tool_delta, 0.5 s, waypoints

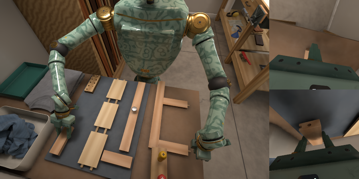R -403 723 243, -14 82 -55, 97 0 -26, 50. L 276 723 156, 5 100 -2, -22 -1 -98, 0. Base. Camera 1569, -3 80 60, 100 3 0

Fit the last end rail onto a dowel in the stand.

R508647451500500500490 L501499487 B500500500
